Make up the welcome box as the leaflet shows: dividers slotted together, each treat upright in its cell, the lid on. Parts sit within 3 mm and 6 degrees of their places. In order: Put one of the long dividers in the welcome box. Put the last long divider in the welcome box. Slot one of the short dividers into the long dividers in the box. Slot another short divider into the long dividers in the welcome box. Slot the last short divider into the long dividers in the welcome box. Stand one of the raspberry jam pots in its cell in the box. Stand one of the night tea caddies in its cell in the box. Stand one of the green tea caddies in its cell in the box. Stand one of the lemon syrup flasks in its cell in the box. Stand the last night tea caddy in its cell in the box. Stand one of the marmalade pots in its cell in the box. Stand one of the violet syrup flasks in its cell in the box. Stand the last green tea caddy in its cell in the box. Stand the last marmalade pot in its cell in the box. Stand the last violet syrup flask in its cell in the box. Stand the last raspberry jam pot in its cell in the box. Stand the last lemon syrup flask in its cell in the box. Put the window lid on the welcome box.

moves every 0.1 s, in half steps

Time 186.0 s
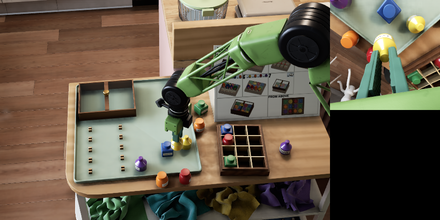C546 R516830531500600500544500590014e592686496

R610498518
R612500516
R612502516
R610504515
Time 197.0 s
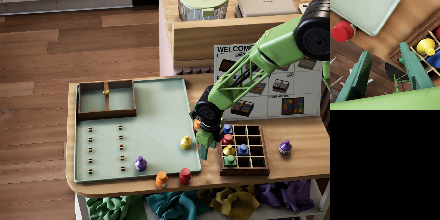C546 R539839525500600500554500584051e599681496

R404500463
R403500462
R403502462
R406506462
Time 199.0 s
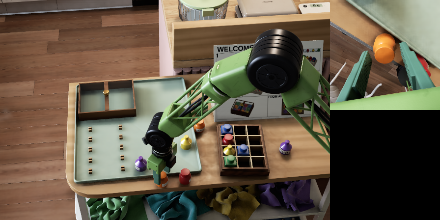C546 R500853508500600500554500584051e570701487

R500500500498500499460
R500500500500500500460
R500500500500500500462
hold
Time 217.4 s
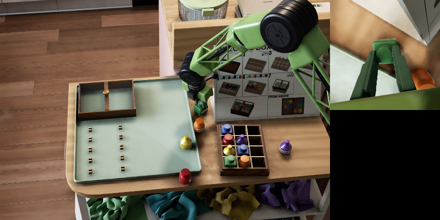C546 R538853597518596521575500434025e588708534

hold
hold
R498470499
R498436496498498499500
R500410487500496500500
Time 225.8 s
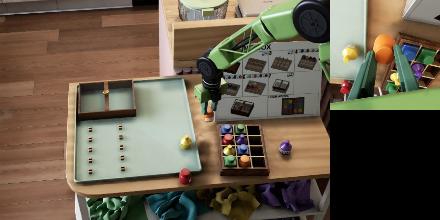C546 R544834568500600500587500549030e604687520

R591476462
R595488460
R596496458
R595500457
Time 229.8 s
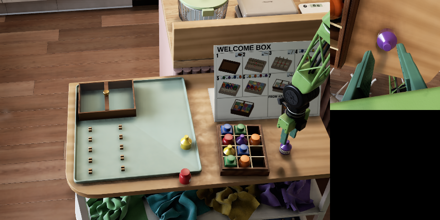C546 R613846545500600500578500563040e635672518

R502520504
R504538508
R504540508
R502528501
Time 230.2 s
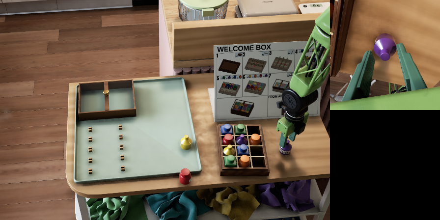C546 R613852546500600500578500563040e631676524

R501514498
hold
hold
R500500500500498500460
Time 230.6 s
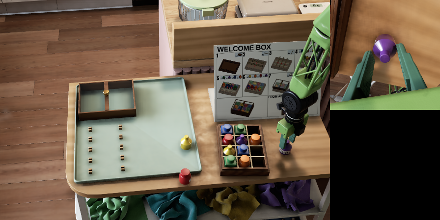C546 R614853546500600500578500563040e630677526

hold
hold
hold
hold
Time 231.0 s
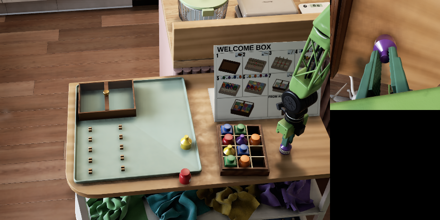C546 R613853546500600500577500563015e630677526

hold
hold
hold
R500466500
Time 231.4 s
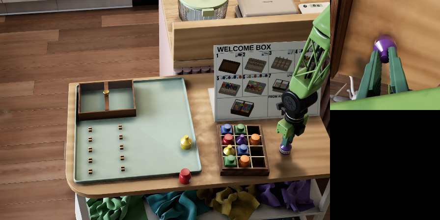C546 R614853546500600500577500563014e630677526

R497430498
R485410486
R464416477
R442436460
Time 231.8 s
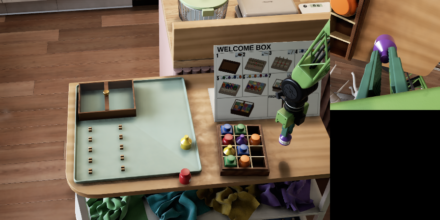C546 R608835542500600500577500563014e639667509

R425462446
R412488441
R413500439
R427512448
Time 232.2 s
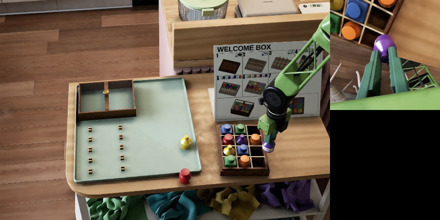C546 R591832530500600500577499563014e633665498

R442520460
R468516480
R488506493
R500500500
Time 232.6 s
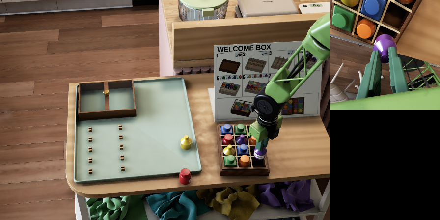C546 R585835526500600500577500563014e626667497

hold
R500504500
R502522501
R503542500
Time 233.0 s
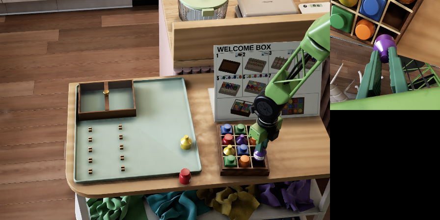C546 R585838526500600500577500563014e624668498

R500550500
R501544498
R500538500
R500534500
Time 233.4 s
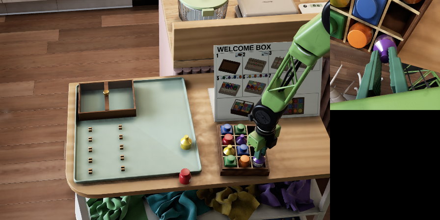C546 R585847526500600500577500563014e616674504

R500528500
R500522500
R500512500
R500504500500500500514
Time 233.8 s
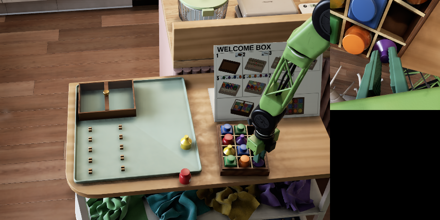C546 R585851526500600500577500563014e612677507

R501500498500500500509
hold
R500500500
hold
hold
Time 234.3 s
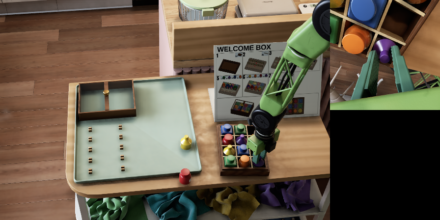C546 R585851526500600500577500563023e612677507

R500470500
R491442498
R462440490502496501500
R426462485500492500527
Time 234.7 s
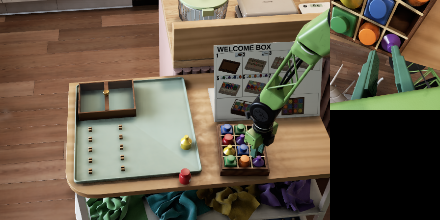C546 R580842525500600500576500565023e618672500

R406482480498490499500
R404494480500488500500
R401502481500488500500
R399502479500488500500
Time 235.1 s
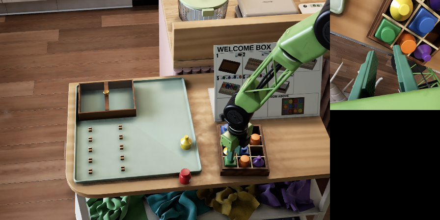C546 R558840520501600500570500571034e609675495

R399500479500490500500
R400500478500490503500
R402502479500488503500
R404504480500488500500
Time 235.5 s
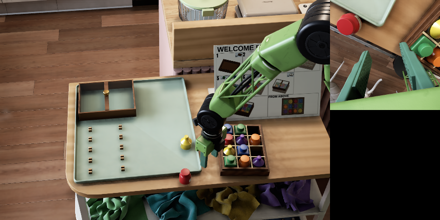C546 R537840516500600500564499577050e598680491

R401510481500488500500
R408516481499490502500
R436526485499492502500
R465536493
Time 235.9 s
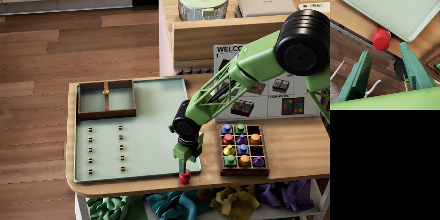C546 R521845512501600500559500581050e586688489

R487524497
R497510500
hold
hold
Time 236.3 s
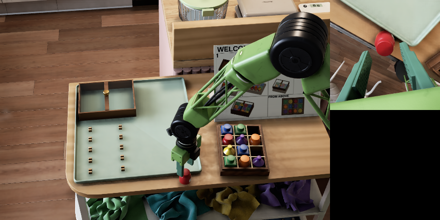C546 R520847512500600500559500581050e583690490

R500516500
R501530498
R501534498
R501524498
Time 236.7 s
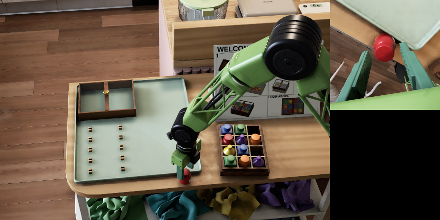C546 R520852512500600500559500581050e581693491

R500514500
hold
hold
R500498500500500500460
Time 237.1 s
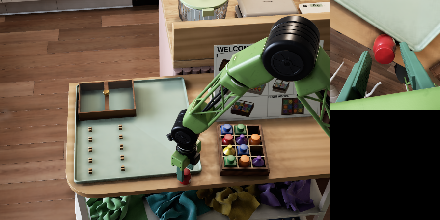C546 R520854512500600500559500581050e580694491

R500500500500500500460
R500500500500500500460
R500500500500500500460
hold
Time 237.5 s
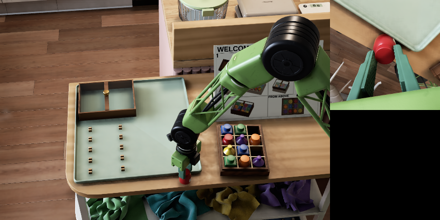C546 R520854512500600500559500581030e580694491

hold
hold
hold
R500468500
R500434500
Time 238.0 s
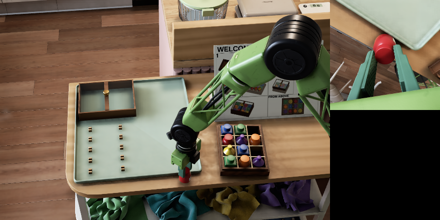C546 R520849512500600500559500581030e581692491

R505410504
R510410513
R532428537500500500500
R552454561
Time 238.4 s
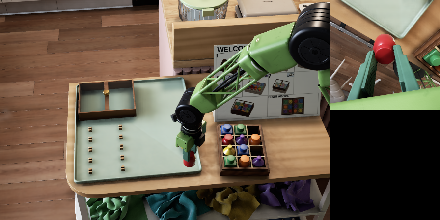C546 R524832517500600500559500581030e594682489

R567482570
R577494563
R586498552
R593500540
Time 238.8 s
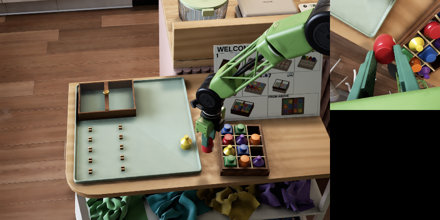C546 R542831530499600500559500581030e604678496

R599500529
R602498522
R600500518
R600502515
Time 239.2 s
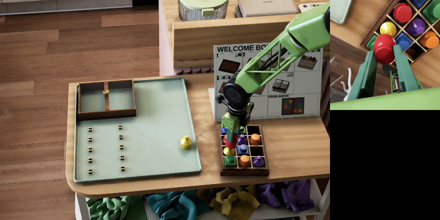C546 R563831535499600500559500581030e616672499

R602504516
R599506517
R583516511
R561522507
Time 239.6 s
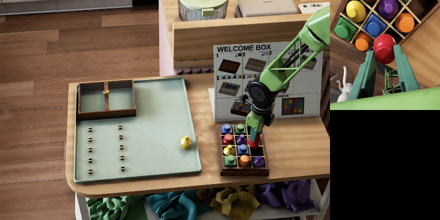C546 R581833537499600500559500581030e626669502

R532516505
hold
hold
R500498500
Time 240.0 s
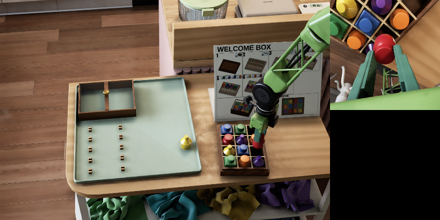C546 R585835538500600500559500581030e627669504

R500502500
R500522500
R497544500
R499550502
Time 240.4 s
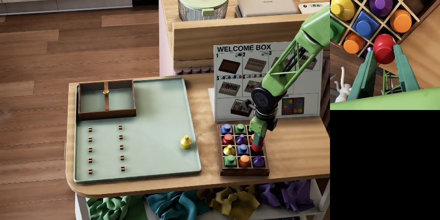C546 R585840538500600500559500581030e623672507

R500542500
R501536498
R500534500
R500530500
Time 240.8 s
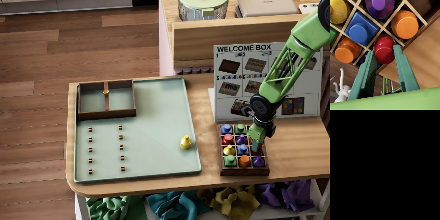C546 R585849538500600500559500581030e617677512

R500524500
hold
R500504500500500500515
R500500500500500500509
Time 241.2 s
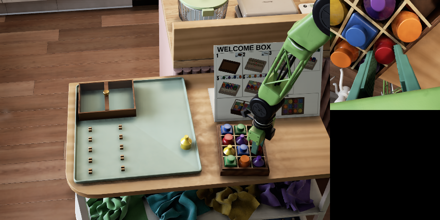C546 R585852538500600500559500581035e614679514

hold
hold
hold
hold
R497466500
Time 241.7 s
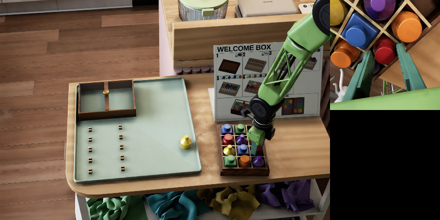C546 R585851538500600500559500581039e614679514

R486438502
R454440507
R415468517
R394488521
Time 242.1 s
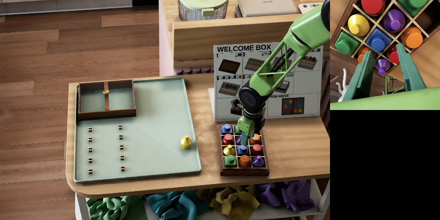C546 R575841540500600500559500581039e617675508

R391496519
R390502520
R390502520
R393500520
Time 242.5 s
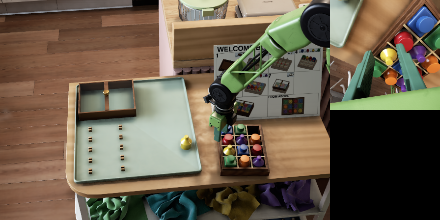C546 R549840545500600500559500581039e605681508

R393502520
R393504520
R395508517
R416516516
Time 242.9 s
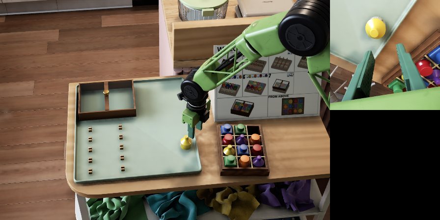C546 R527842549501600500559500581039e593690510

R443522511
R473514505
R492506501
hold
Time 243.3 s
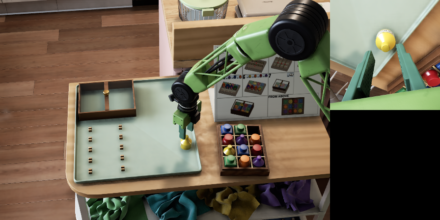C546 R521844550500600500559500581039e588694511

hold
R502518501
R502536501
R500542503
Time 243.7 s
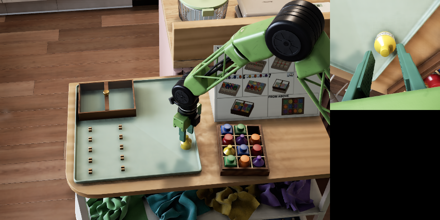C546 R521848550500600500559500581039e586696512

R500530500
R501514498
R500506500
hold
